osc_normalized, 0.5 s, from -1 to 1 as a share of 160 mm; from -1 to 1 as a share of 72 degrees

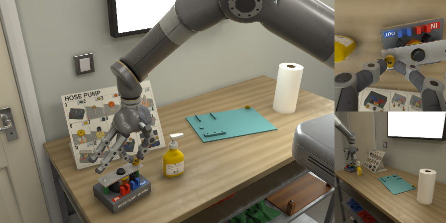R 484 453 955, 0 0 -100, -6 100 0, 11, tips 0 -18 176, 30 125 157, 0 16 178, -30 125 157. Base. Camera -308 716 1535, 80 -38 -46, -44 -90 -1

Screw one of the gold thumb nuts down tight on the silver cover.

[-0.006, -0.007, 0.003, 0.002, 0.000, 0.768, 0.85, 0.000, 0.000, 0.000, 0.000, 0.000, 0.000, 0.000, 0.000, 0.000, 0.000, 0.000, 0.000, 0.000, 0.000, 0.000]
